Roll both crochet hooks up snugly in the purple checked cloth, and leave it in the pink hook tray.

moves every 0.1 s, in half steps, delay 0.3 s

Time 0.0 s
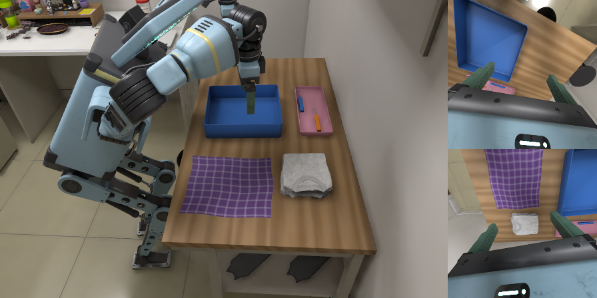C542 R509645456499600500490500599110e449610412 L495653575500600500489500599110e451625633

hold
B500499496
B500497485
B499493470
B498490456
B498487445
B497485436
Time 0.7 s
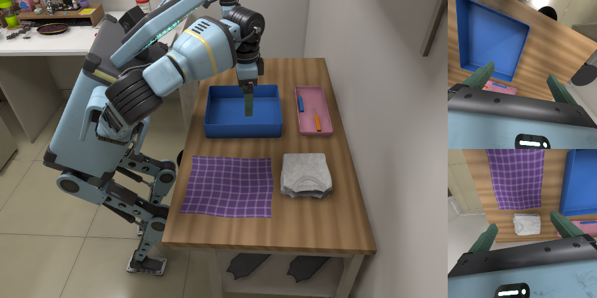C542 R507645452499600499492500600110e447610410 L497653572500600500492500600110e453625632

B497484429
B497484426
B497484427
B497485431
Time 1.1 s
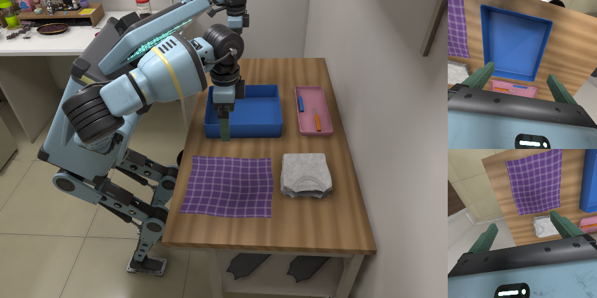C542 R493645425499600500510500600110e428610396 L504653545500600500509500600110e469625614

B497486438
B498488448
B499491460
B499495474
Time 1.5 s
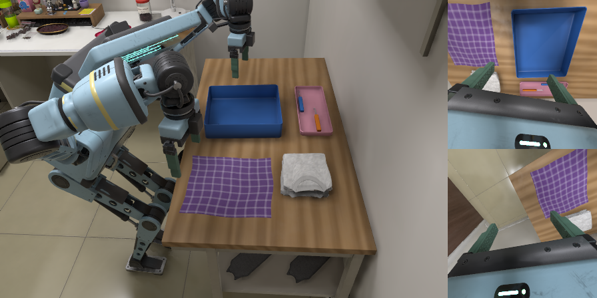C542 R469645397499600500531500595110e400610382 L505653511500600500530500595110e487625586

B500498489
hold
hold
hold
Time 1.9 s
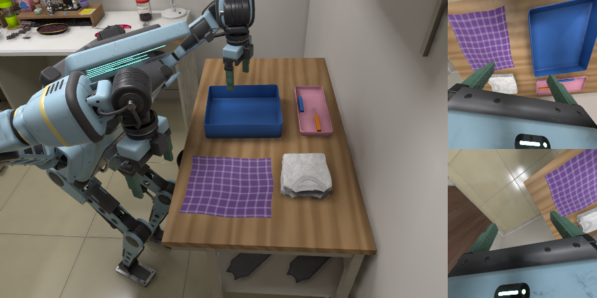C542 R455645385499600500541500591110e382610377 L503653495500600500540500592110e494625568

hold
hold
R499500498
R496500495
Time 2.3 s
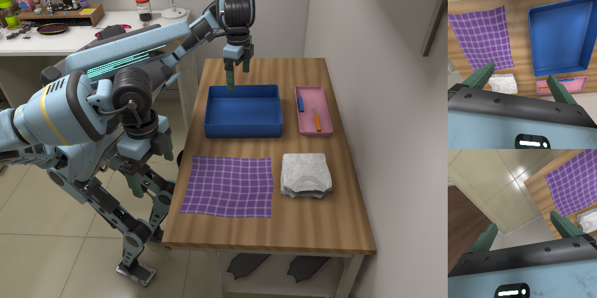C542 R456645385499600500541500591110e382610377 L504653495500600500540500592110e494625568

R490498487497498500500
R482496481e480498500
R476496476497498500500e473496501
R471496469496498498500e468500497
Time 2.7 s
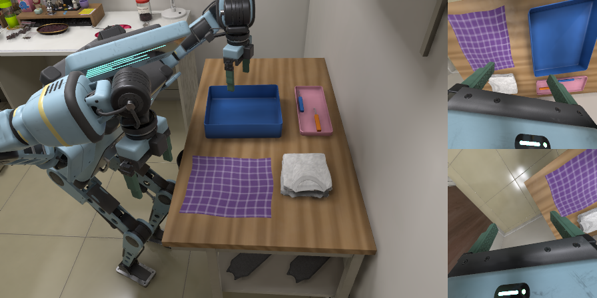C542 R455645384499600500540500591110e381610377 L504653495500600500540500592110e494625568

R465496464496496498500e462502497
R458498459496496498500e456504496
R453500456494496499500e454506496
R447502455494494499500e451508495
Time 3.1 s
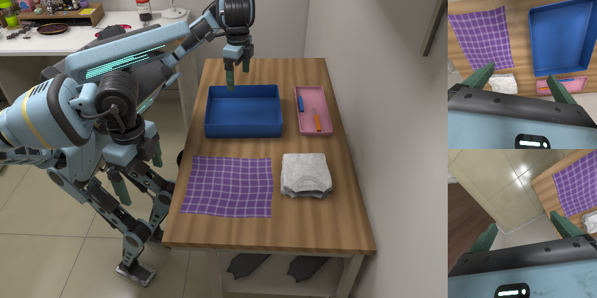C542 R449644378500600497539502592110e376610376 L504653495500600500540500592110e494625568

R443506453497492500500e445512495
R438510452497490500500e442516494
R436514454498490501500e442522494
R436520456500488500500e442528494
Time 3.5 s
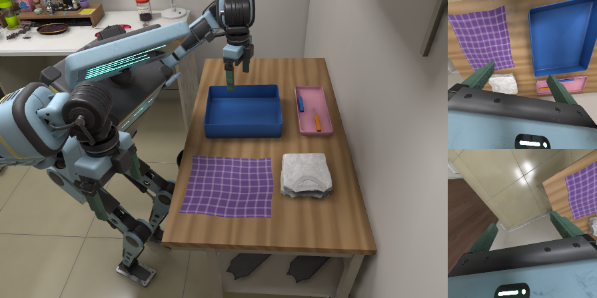C542 R439644369502600494535505594110e365611375 L504653495500600500540500592110e494625568

R435528459501484502500e441534493
R435534462501482502500e443538491
R439540467503480500500e447542491
R446546473506476501500e451548490
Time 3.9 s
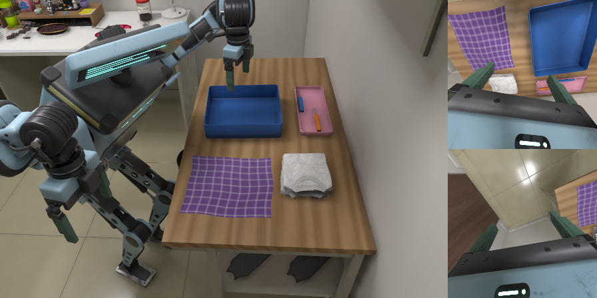C542 R425648359503600494527505596110e353616374 L504653495500600500540500592110e494625568

R452552481506474501500e457554488
R459556486506470501500e463554488
R468560492507466499500e470556488
R478562497507464499500e478560484
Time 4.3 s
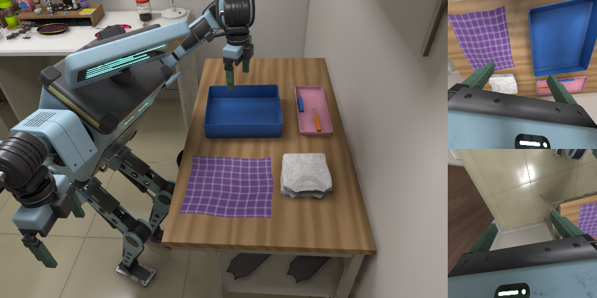C542 R412657352503600498510502599110e341626372 L504653495500600500540500592110e494625568

R488562504506462498500
R497558510506458498500e492558483
R505556514504456499500e504554482
R512554519503454498500e506556482
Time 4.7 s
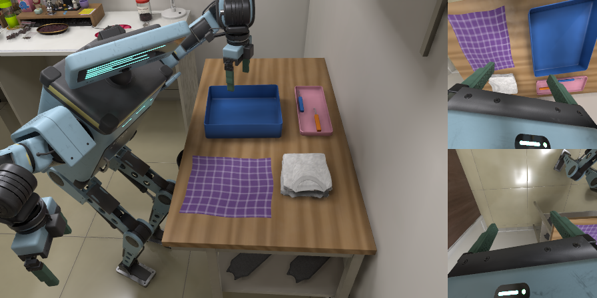C542 R406670351504600504485497599110e334639369 L504653495500600500540500592110e494625568

R518550524503454498500e514552482
R524544527500452497500e521548481
R528540529500452497500e528542481
R531532529499452498500e528538481
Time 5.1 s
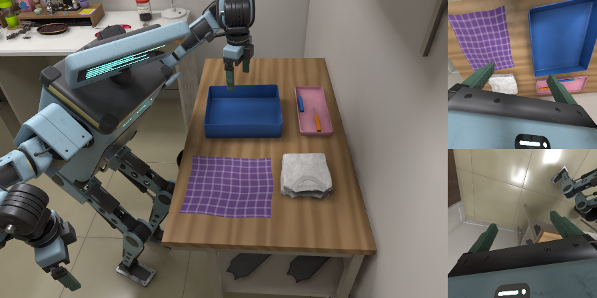C542 R408682354504600509453494588110e333651365 L504653495500600500540500592110e494625568

R531528529498454497500e531528481
R531524529496456498500
R529518528496458498500
R528516526494460499500
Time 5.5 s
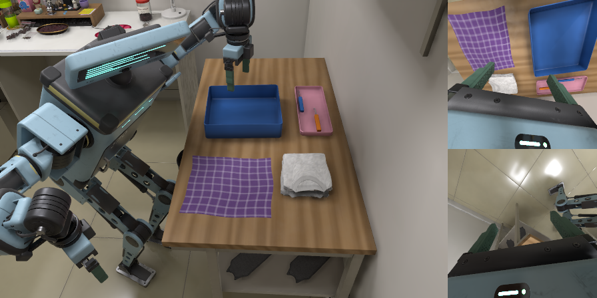C542 R414691361502599510424495565110e339660361 L504653495500600500540500592110e494625568

R527512525494462499500e533514487
R523508523494464499500e528504491 Le500498500
R520506520494468499500e527502492
R519504518494472499500e524502492
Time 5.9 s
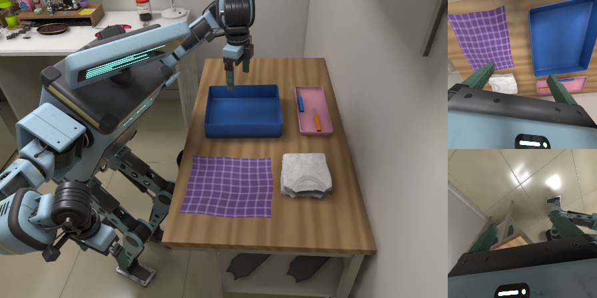C542 R420695367501600507408498539110e346665358 L504653495500600500540500592110e494625568

R515504516494476499500e519500492
R513502513494480499500e516498495
R507500509496486501500e515498496
R505500506497490500500
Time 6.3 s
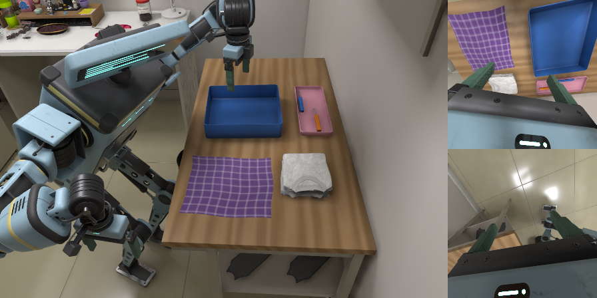C542 R424696371500600503401500516110e352666356 L504653495500600500540500592110e494624568

R504500505
R502500503500498500500
hold
hold
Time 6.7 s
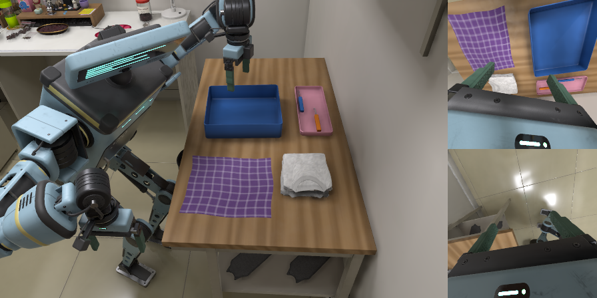C542 R426696373500600500400500506110e355666356 L504653495500600500540500592110e494625568

L510522510500486500460
L522544521500472500460
L528556529500464500460
L528558529500462500460
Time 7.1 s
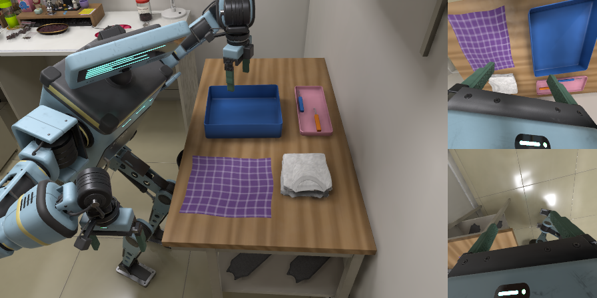C542 R426696373500600500400500506110e355666355 L504654495500600500539500592108e494625568

L528560529500462500460
L529560531500460500460e500522533
L530558532500460500460
L532556531500462500460
